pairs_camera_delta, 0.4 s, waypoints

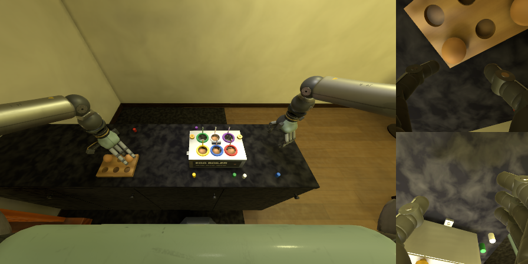R 429 26 721, 1 62 78, 42 71 -57, 77, tips 0 -49 145, 23 47 147, 0 46 147, -23 47 146. L -419 102 706, 5 64 77, -81 -43 40, 51, tips 0 35 144, 23 -103 129, 0 -34 146, -23 -101 131. Base. Head 0 52. Camera 1612, 0 -62 -79

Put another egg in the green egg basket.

R: position x=+0 y=+0 z=+0 grip=+1 thumb thumb_x=+0 thumb_y=-1 thumb_z=+0 index index_x=+0 index_y=+0 index_z=+0 middle middle_x=+0 middle_y=+1 middle_z=+0 ring ring_x=+0 ring_y=+0 ring_z=+0 | L: position x=-112 y=+9 z=+8 rotation rx=+0.1 ry=-0.2 rz=+0.0 grip=+1 thumb thumb_x=+0 thumb_y=+0 thumb_z=+0 index index_x=+0 index_y=+0 index_z=+0 middle middle_x=+0 middle_y=+0 middle_z=+0 ring ring_x=+0 ring_y=-2 ring_z=-2 | base forward=+0 left=+0 turn_left=+0.0 | head pan=-0.1 tilt=+0.0
